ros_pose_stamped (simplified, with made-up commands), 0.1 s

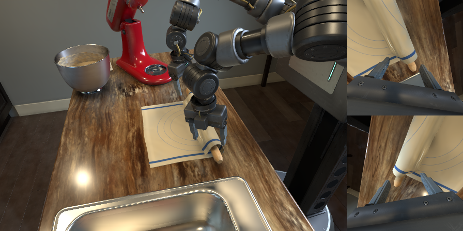R 501 -218 81, -17 2 -98, 84 52 -14, 80. L 528 88 81, -17 1 -98, -73 67 14, 80. Base. Camera 764 584 596, -19 -76 -62, -96 27 -3
right_pose: {position: {x: 0.5014, y: -0.2179, z: 0.0807}, orientation: {x: -0.487, y: -0.869, z: 0.034, w: 0.081}}
right_gripper: {position: 0.0802}
left_pose: {position: {x: 0.5283, y: 0.0885, z: 0.0806}, orientation: {x: 0.403, y: -0.911, z: -0.041, w: 0.077}}
left_gripper: {position: 0.0798}
base: {forward: 0.0000, left: 0.0000, turn_left: 0.000}

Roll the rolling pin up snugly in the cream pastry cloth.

right_pose: {position: {x: 0.5019, y: -0.2181, z: 0.0808}, orientation: {x: -0.487, y: -0.869, z: 0.035, w: 0.080}}
left_pose: {position: {x: 0.5291, y: 0.0895, z: 0.0806}, orientation: {x: 0.404, y: -0.911, z: -0.041, w: 0.077}}
base: {forward: 0.0002, left: 0.0000, turn_left: 0.000}
